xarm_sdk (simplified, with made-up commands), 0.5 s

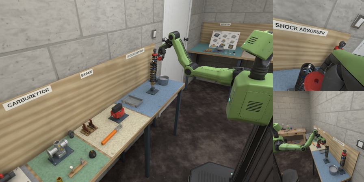R 642 -417 361, 15 14 -98, 66 -75 0, 35, tips 15 12 124, 15 79 125, 6 45 63, -10 42 56. Base. Camera 303 873 768, 36 -80 -48, -92 -39 -3
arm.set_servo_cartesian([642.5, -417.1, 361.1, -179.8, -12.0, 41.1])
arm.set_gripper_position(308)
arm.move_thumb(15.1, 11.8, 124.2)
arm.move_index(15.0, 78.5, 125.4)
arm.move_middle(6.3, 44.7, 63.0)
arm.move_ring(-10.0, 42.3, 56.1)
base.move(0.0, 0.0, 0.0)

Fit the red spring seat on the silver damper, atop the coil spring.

arm.set_servo_cartesian([674.1, -430.6, 360.5, -180.1, -17.9, 36.1])
arm.set_gripper_position(172)
arm.move_thumb(16.0, 26.7, 122.9)
arm.move_index(16.7, 63.2, 123.3)
arm.move_middle(6.3, 44.7, 62.9)
arm.move_ring(-10.0, 42.3, 56.0)
base.move(-0.1, 0.0, 0.0)
